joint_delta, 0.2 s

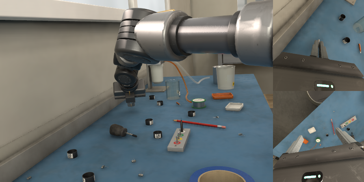R joints 141 21 -90 116 -84 51 -172, 367 -123 1151, 0 0 -100, 0 100 0, 110. L joints 94 4 -114 52 -28 9 -74, 785 -15 884, 50 -50 -71, -70 -71 0, 6. Torso joints 633. Camera 56 684 1145, 69 -69 -21, -72 -69 -9

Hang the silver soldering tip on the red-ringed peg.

L531505509512476511510495
